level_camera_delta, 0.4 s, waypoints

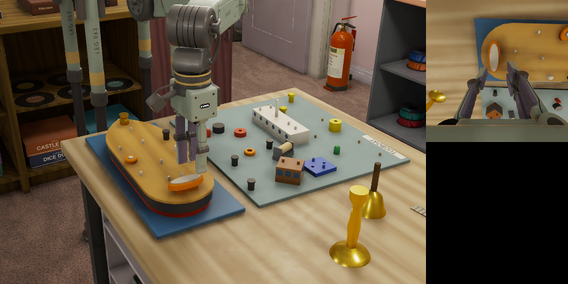R -34 475 859, 0 100 0, -49 0 87, 39. Base. Camera 587, 0 46 89, 100 0 0

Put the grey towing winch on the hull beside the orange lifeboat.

R604492604501481500503 B500500500
